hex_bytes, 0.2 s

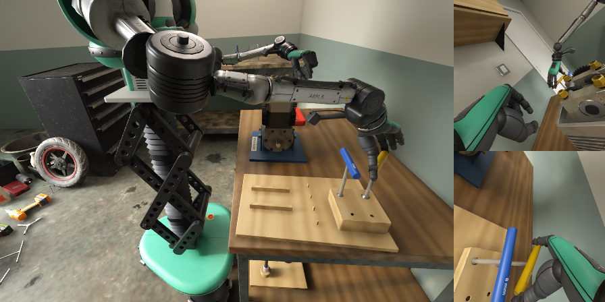R 352 321 437, 30 91 -28, 60 5 80, 96, tips 16 -10 122, 22 116 120, 3 122 122, -15 130 111, -33 115 94. L 303 198 868, 26 81 -53, -31 59 75, 7, tips 15 -32 124, 15 -62 125, 6 -44 74, -10 -40 66, -22 -39 60. Base. Camera 1242, -3 51 86, 100 6 0

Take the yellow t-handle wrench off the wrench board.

8008008008008008000008457EA7F68008008008007CC803800800800800800800800800800800800800ED9800800800800800800800800800800800800800800800800800800
